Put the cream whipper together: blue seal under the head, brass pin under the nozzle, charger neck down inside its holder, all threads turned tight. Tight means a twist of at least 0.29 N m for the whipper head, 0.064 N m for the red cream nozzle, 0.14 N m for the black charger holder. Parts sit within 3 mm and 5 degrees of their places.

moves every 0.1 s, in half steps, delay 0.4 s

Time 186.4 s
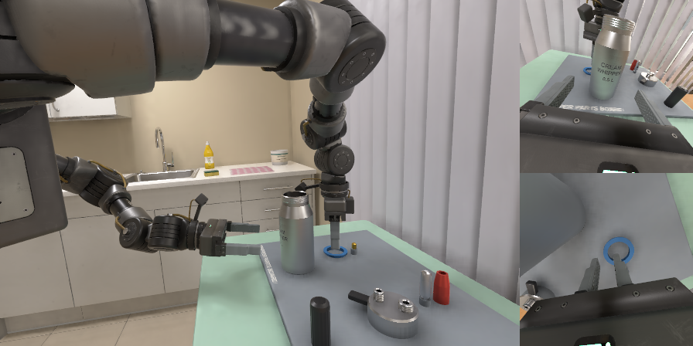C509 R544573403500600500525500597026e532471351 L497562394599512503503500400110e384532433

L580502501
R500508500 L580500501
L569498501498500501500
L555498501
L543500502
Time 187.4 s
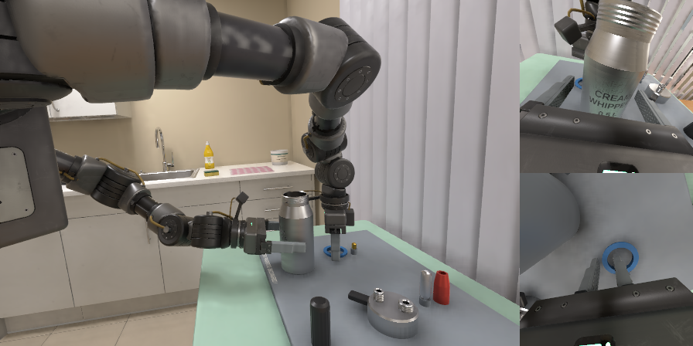C509 R544581403500600500525500597026e531477353 L522563395599512502502499400110e401530421

R500500500 L500498500500500500460
L500500500500500500460
L500500500500500500460
L500500500500500500460
R500500500500500500497 L500500500500500500490
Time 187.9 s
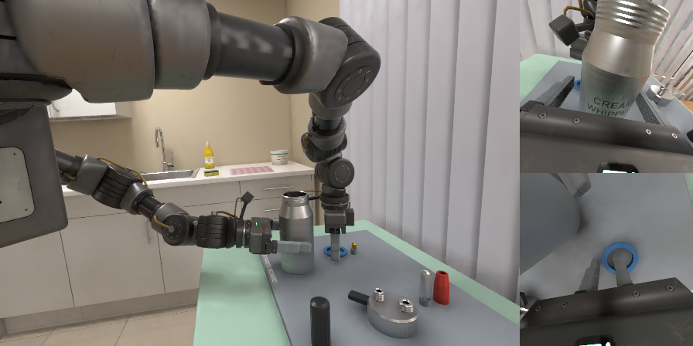C509 R544581403500600500525500597024e531477353 L524563395599512502502499400110e403530420

L500500500500500500490
L500500500500500500490
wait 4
R500482500
R500460500
R498430501500498500500
R497408497500496500500
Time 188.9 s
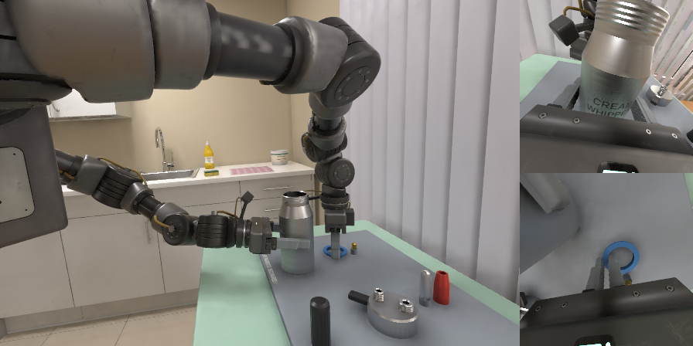C509 R544581403500600500525500597010e531477353 L524563395599512502502499400079e403530419

R494390496500496500500
R490380493500494500500
R482380491498494501500
R474380486498492501500
R462388480498492501500
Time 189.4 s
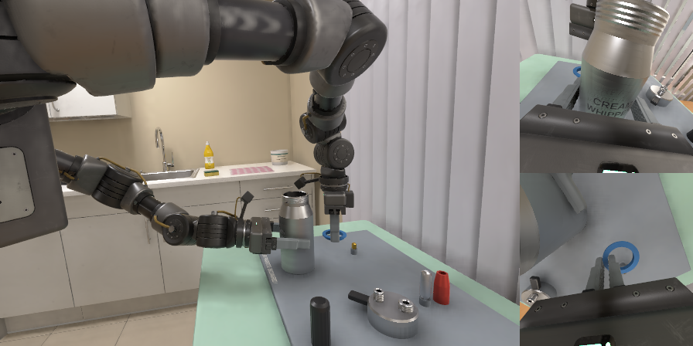C509 R544567403500600500524500597010e532468350 L524563395599512502502499400079e403530419

R450396473500492500500
R431414461500494500500
R416436453498494501500
R416466453
R425492458499496503500
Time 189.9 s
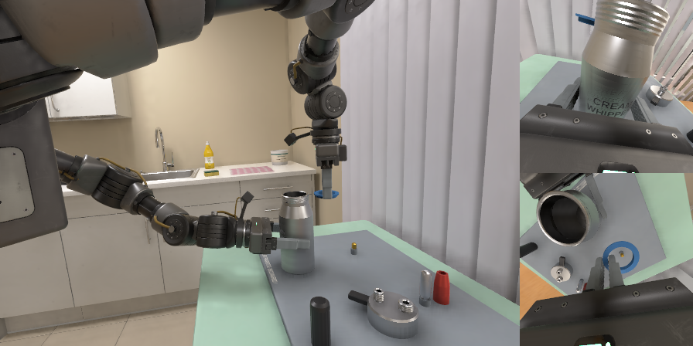C509 R536536399500600500517499599010e531445340 L524563395599512502502499400079e403530419

R450514473
R474524488
R492520497
R498510501
hold
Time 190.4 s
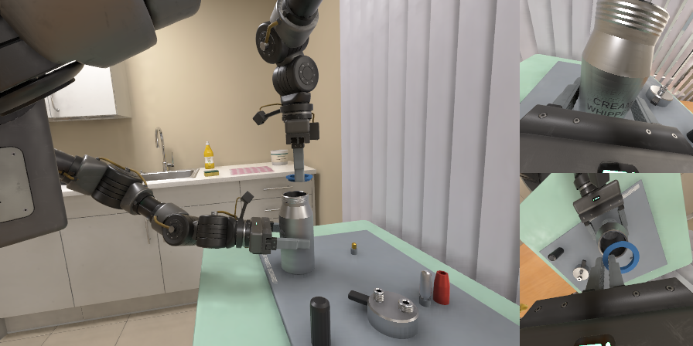C509 R520528389500600501514499599010e532438333 L524563395599512502502499400079e403530419

hold
hold
R500504500
R498508501499500498500
R497510499
R497510499
